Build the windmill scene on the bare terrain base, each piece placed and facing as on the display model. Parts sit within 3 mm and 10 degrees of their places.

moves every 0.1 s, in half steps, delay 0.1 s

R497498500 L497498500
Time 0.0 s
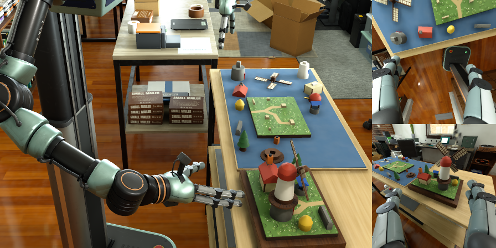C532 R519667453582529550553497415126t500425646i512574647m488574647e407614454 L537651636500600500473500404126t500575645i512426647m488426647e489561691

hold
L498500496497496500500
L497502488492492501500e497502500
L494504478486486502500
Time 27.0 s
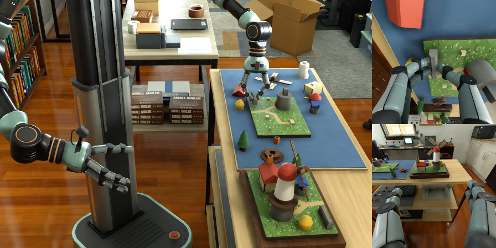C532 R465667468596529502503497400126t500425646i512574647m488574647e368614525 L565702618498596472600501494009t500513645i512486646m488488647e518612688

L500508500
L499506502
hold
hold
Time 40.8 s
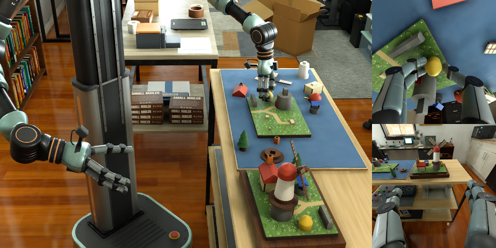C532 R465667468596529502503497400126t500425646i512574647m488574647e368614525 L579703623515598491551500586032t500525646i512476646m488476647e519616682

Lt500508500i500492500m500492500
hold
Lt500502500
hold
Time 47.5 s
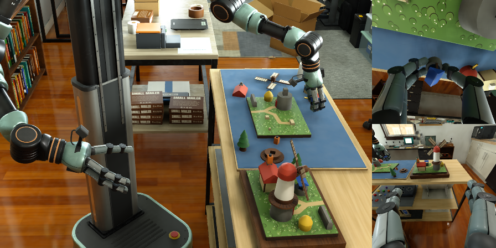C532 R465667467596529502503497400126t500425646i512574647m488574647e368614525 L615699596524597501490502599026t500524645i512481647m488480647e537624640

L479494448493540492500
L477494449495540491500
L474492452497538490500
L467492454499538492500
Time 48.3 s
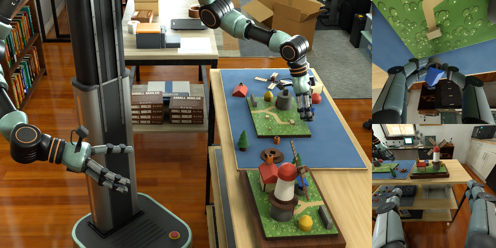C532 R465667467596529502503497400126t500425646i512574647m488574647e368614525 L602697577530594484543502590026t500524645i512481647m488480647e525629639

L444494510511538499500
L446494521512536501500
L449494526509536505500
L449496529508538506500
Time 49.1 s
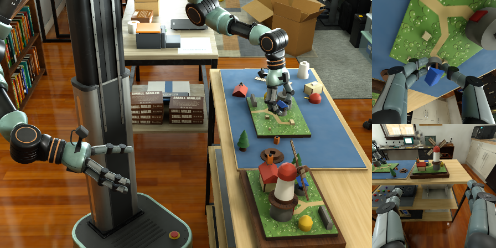C532 R465667467596529502503497400126t500425646i512574647m488574647e368614525 L580695585516597481584497554026t500524645i512481647m488480647e516630654

L458514528496538505500
L471516521496530502500
L486514512496522499500
L496508505498512499500
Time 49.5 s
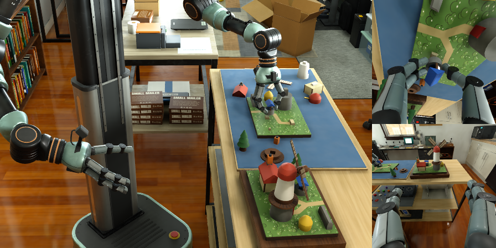C532 R465667468596529502503497400126t500425646i512574647m488574647e368614525 L573698590508597476595500532026t500524645i512481647m488480647e514628661

hold
hold
hold
L499504504503498502500
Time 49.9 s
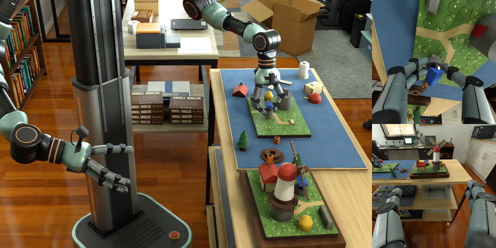C532 R465667467596529502503497400126t500425646i512574647m488574647e368614525 L573699590508597475596500529026t500524645i512481647m488480647e514629661

L498512506505496504500
L498512503503496502500
L499510502502498501500
L500508503
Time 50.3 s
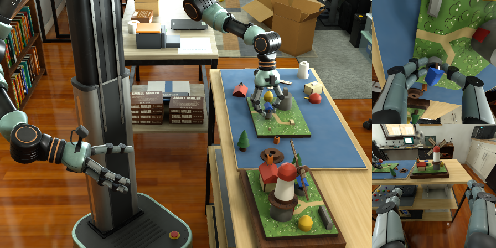C532 R465667467596529502503497400126t500425646i512574647m488574647e368614525 L573701590506597478595501531026t500524645i512481647m488480647e514629659

L500508503
L499508502
L499508502
L499504502
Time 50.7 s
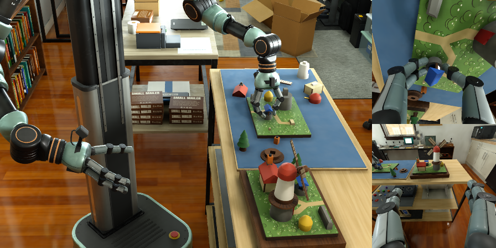C532 R465667468596529502503497400126t500425646i512574647m488574647e368614525 L573703590506597478595501531026t500524645i512481647m488480647e514629658

hold
Li500506498
hold
Lt500493498i500505498m500506498
Lt500498500i500502500m500502500
Lt500501500i500499500m500499500
Lt500502500i500498500m500498500
Lt500503500i500497500m500497500
Lt500504500i500495500m500496500
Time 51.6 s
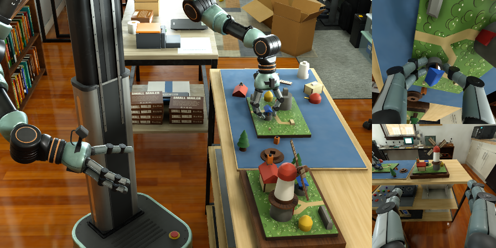C532 R465667467596529502503497400126t500425646i512574647m488574647e368614525 L573704590506597478595501531031t500526645i512479646m488478647e514629658

Lt500512500i500483500m500487500
Lt500519500i500474500m500480500
Lt500515500i500470499m500482500
Li500476498
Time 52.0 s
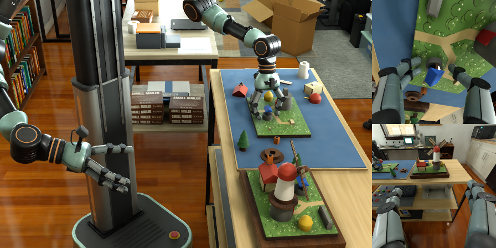C532 R465667467596529502503497400126t500425646i512574647m488574647e368614525 L573704590506597478595501531072t500544646i512453646m488458647e514629658

Li500488498
Li500503500
Li500509501
hold
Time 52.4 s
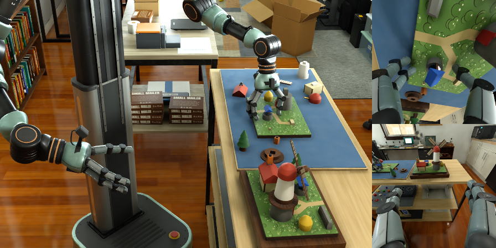C532 R465667467596529502503497400126t500425646i512574647m488574647e368614525 L573704590506597478595501531075t500545646i512450646m488456647e514629658

L499496502i500505501
L499488502
L499476504
L499454507
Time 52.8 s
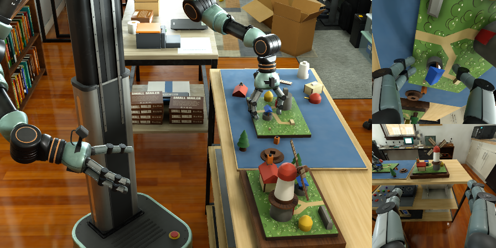C532 R465667467596529502503497400126t500425646i512574647m488574647e368614525 L573701590506597478595501531073t500546646i512455647m488456647e514629659

L501434511
L513420525500498500500
L529418541501496498500
L545434556503494492500
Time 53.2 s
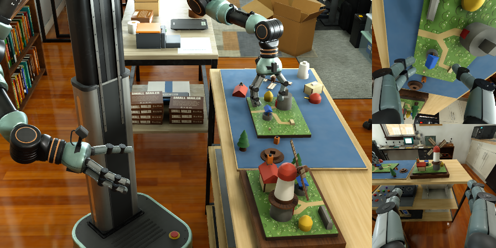C532 R465667467596529502503497400126t500425646i512574647m488574647e368614525 L575687595507597478595500532073t500546646i512455647m488456647e521624669

L557450567507490485500
L563468572510488477500
L566480572513488474500
L567490573515488474500
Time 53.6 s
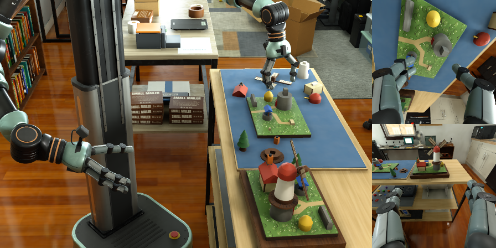C532 R465667468596529502503497400126t500425646i512574647m488574647e369614525 L589679609522596486591485539073t500546646i512455647m488456647e530612682

L567494573514490478500
L570498573511490486500
L572500574507490495500
L572506574499492507500
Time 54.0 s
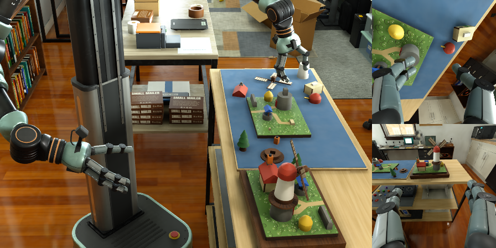C532 R465667468596529502503497400126t500425646i512574647m488574647e368614525 L605679626532595496585473544073t500546646i512455647m488456647e537603687

L572510574493494515500
L575516574487494520500
L570526570483494522500
L558542556484494520500
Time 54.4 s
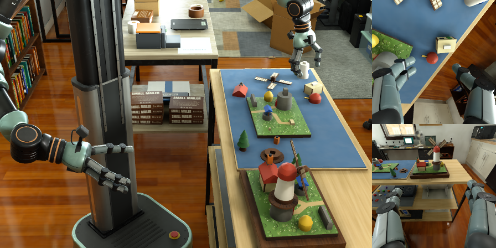C532 R465667468596529502503497400126t500425646i512574647m488574647e368614525 L619683639520597489586488549073t500546646i512455647m488456647e545597685

L545556543486494517500
L526554523490496513500
L508540509495496506500
L500524503
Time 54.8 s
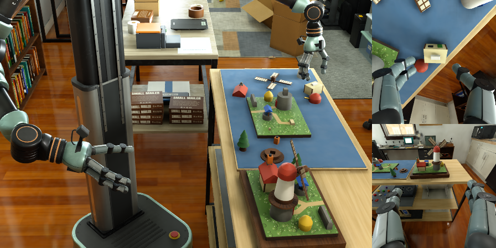C532 R465667468596529502503497400126t500425646i512574647m488574647e368614525 L626693644510598482585501552073t500546646i512455647m488456647e548605673

hold
hold
hold
hold
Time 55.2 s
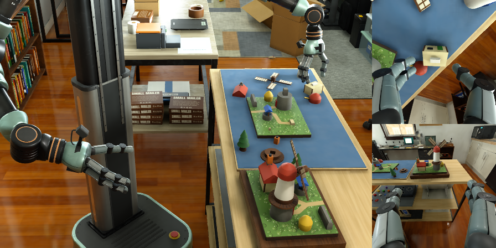C532 R465667468596529502503497400126t500425646i512574647m488574647e368614525 L625694645511598482585500553073t500546646i512455647m488456647e548606672

hold
hold
hold
L497496500
hold
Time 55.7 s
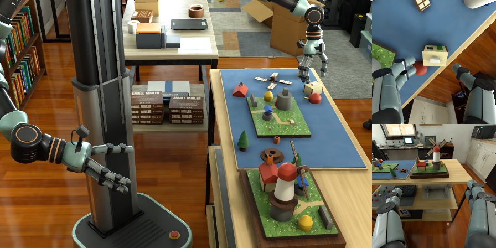C532 R465667468596529502503497400126t500425646i512574647m488574647e368614525 L625694644511598482585500553073t500546646i512455647m488456647e548605672

hold
hold
L502524501
L503546500
L501552496
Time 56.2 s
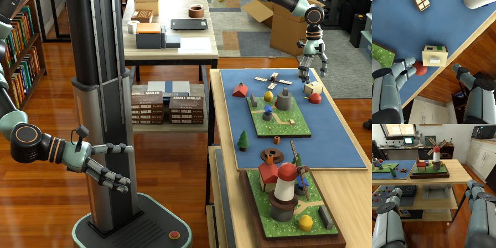C532 R465667468596529502503497400126t500425646i512574647m488574647e368614525 L626699645511598482585500553073t500546646i512455647m488456647e549608667

L501540496
L498522499
hold
hold
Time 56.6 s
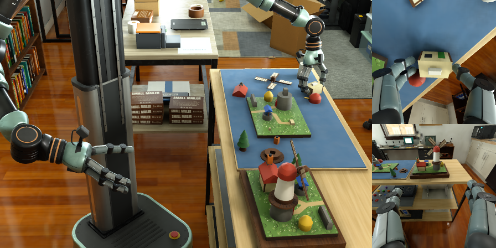C532 R465667467596529502503497400126t500425646i512574647m488574647e368614525 L626705644511598482585500553073t500546646i512455647m488456647e550609661

hold
hold
hold
Lt500496500i500505500m500504500
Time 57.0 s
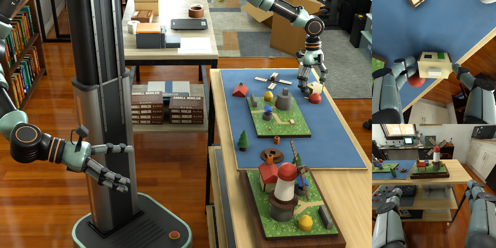C532 R465667468596529502503497400126t500425646i512574647m488574647e368614525 L626705644511598482585500553073t500545646i512455647m488456647e550609662

hold
Lt500496500i500505500m500504500
Lt500495500i500505500m500505500
Lt500495500i500505500m500505500
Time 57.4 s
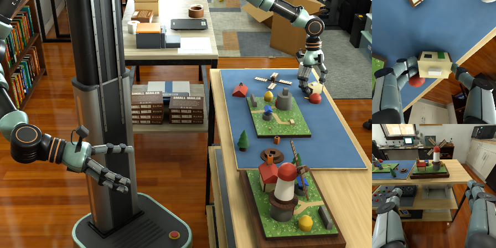C532 R465667468596529502503497400126t500425646i512574647m488574647e368614525 L626705644511598482585500553061t500540646i512462647m488461647e550609662

Lt500495500i500505500m500505500
Lt500495500i500505500m500505500
Lt500501500i500505500m500505500
Lt500499500i500501500m500501500
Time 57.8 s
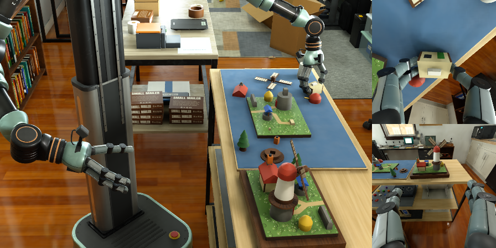C532 R465667468596529502503497400126t500425646i512574647m488574647e368614525 L626705644511598482585500553056t500538646i512465647m488465647e550609662

Lt500494499i500503499m500504499
Lt500487498i500506499m500507499
Lt500484497i500510498m500510498
L499492502t500486497
L499482502t500486497i500512498m500511498
L498464499500496500500
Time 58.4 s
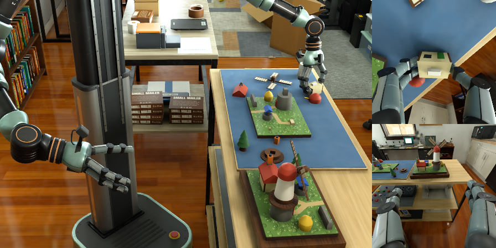C532 R465667468596529502503497400126t500425646i512574647m488574647e368614525 L626704644511598482585500553053t500535645i512465646m488465647e550609663

L497440490500492500500
L495430471501484498500
L492432443502474497500
L491448417504466495500
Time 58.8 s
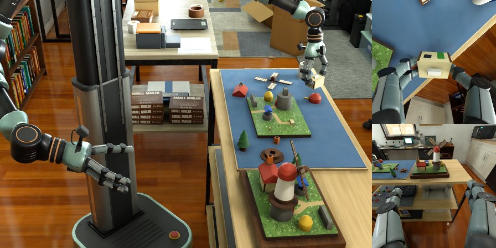C532 R465667468596529502503497400126t500425646i512574647m488574647e368614525 L626693640513598484580499560053t500535645i512465646m488466647e547606672

L491470401503462492500
L484488394502460491500
L473496398498462493500
L464496403494464495500
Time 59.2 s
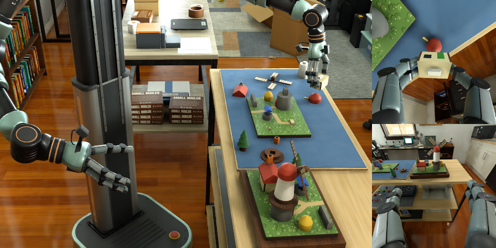C532 R465667467596529502503497400126t500425646i512574647m488574647e368614525 L623687617522597491558494581053t500535645i512465646m488466647e544614663

L452498409491464498500
L441498413492464501500
L432498421493464505500
L427500425494464508500
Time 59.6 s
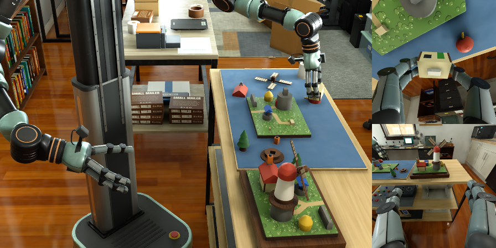C532 R465667468596529502503497400126t500425646i512574647m488574647e368614525 L611687599524597492535498593053t500536645i512465646m488466647e536622653

L424504428497464508500
L428516433499464507500
L430532437501464506500
L447540454502468504500
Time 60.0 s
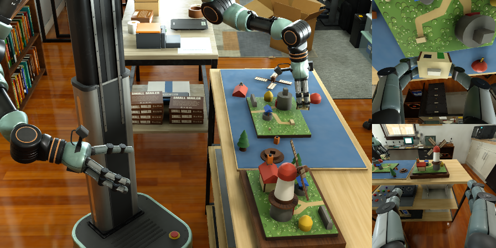C532 R465667467596529502503497400126t500425646i512574647m488574647e368614525 L596691584521598497510501600053t500535645i512465646m488466647e526629640

L470534477502476501500
L489524494501484498500
hold
hold
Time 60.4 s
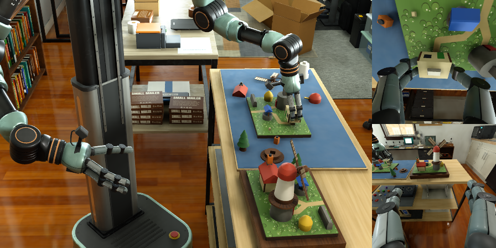C532 R465667467596529502503497400126t500425646i512574647m488574647e368614525 L592697581521598501497500600053t500535645i512465646m488466647e522630634

L500498503
hold
L500502503
L502506507497500500500
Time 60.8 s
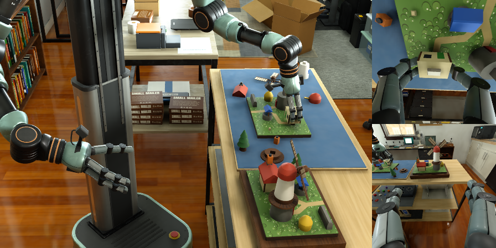C532 R465667467596529502503497400126t500425646i512574647m488574647e368614525 L593697581521598501497500600053t500535645i512465646m488466647e522630634

L504508508
L501508506
L499506502
L499506502
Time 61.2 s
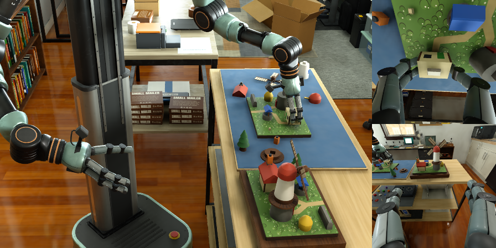C532 R465667468596529502503497400126t500425646i512574647m488574647e368614525 L593699582521598500497501600053t500535645i512465646m488466647e523630635

L499506502
L499508502
L499508502
L500506503
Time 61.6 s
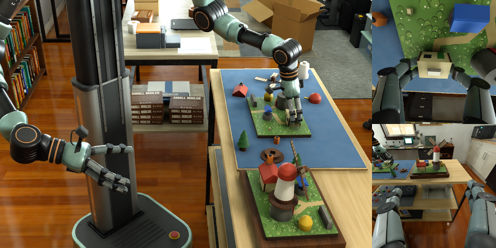C532 R465667467596529502503497400126t500425646i512574647m488574647e368614525 L593701582521598500497501600053t500535645i512465646m488466647e523630635

L500504503
L499502502
hold
hold
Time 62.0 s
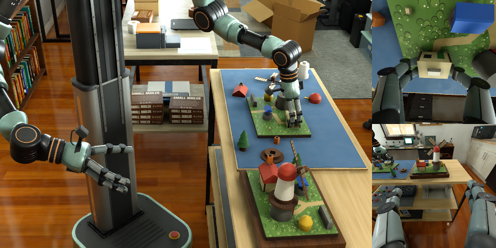C532 R465667467596529502503497400126t500425646i512574647m488574647e368614525 L593701582521598500497501600053t500535645i512465646m488466647e523630634

Lt500489498i500509499m500509498
Lt500496500i500503500m500503500
Lt500501500i500499500m500499500
Lt500502500i500498500m500498500
Lt500503500i500497500m500497500
Lt500504500i500496500m500496500
Lt500511500i500489500m500488500
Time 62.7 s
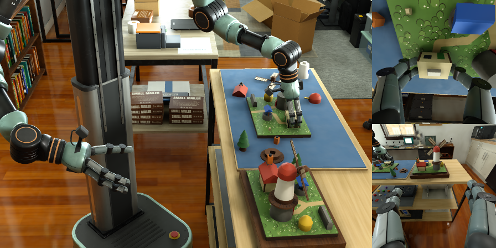C532 R465667467596529502503497400126t500425646i512574647m488574647e368614525 L593702582521598500497501600062t500540646i512461647m488461647e523630634

Lt500510500i500489500
hold
L500498503
Li500499500
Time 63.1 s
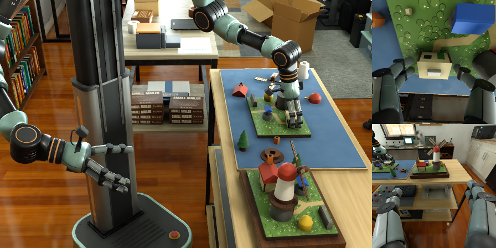C532 R465667467596529502503497400126t500425646i512574647m488574647e368614525 L593702582521598500497501600080t500549646i512452647m488452647e523630634

hold
L499496502
L499488502
L498476503
L493452505
L486434512
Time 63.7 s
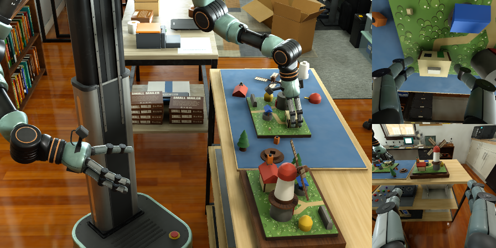C532 R465667467596529502503497400126t500425646i512574647m488574647e368614525 L593698582521598500497501600080t500549646i512452647m488452647e522630636

L464434533499502502500
L444448555499506502500
L432466571496508499500
L427482580491510495500
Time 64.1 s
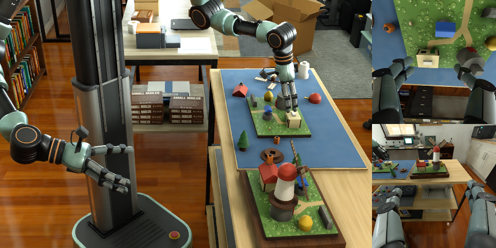C532 R465667467596529502503497400126t500425646i512574647m488574647e368614525 L583686591521598498501502600080t500549646i512452647m488452647e517630651

L425494583490512490500
L426498582491514485500
L428500583495512483500
L433500585500512487500
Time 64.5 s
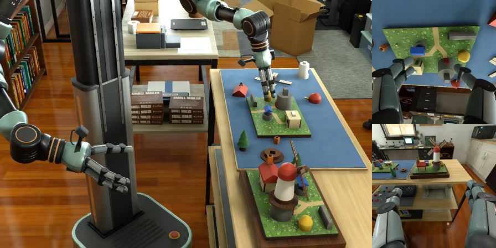C532 R465667468596529502503497400126t500425646i512574647m488574647e368614525 L570685606528595490509508599080t500549646i512452647m488452647e506621679

L441498588508510496500
L453498590515510507500
L467502591516510518500
L479506592516510528500
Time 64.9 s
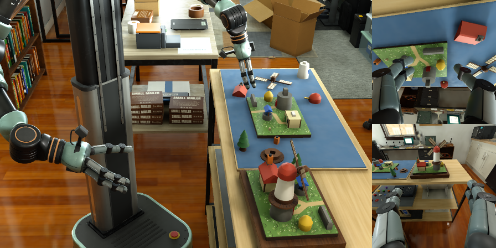C532 R464667468596529502503497400126t500425646i512574647m488574647e369615525 L558685624528596494517501599080t500549646i512452647m488452647e511604698

L487524584511510534500
L492546575507510536500
L495550552503510528500
L497538523500508516500
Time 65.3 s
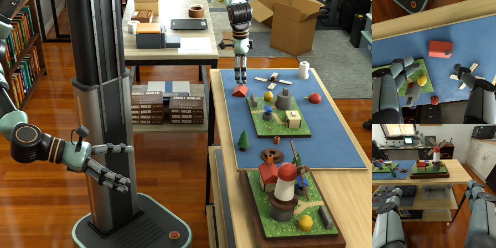C532 R465667468596529502503497400126t500425646i512574647m488574647e369615525 L555691641505600500524498597080t500549646i512452647m488452647e525591702

L496522505499504507500
hold
hold
hold
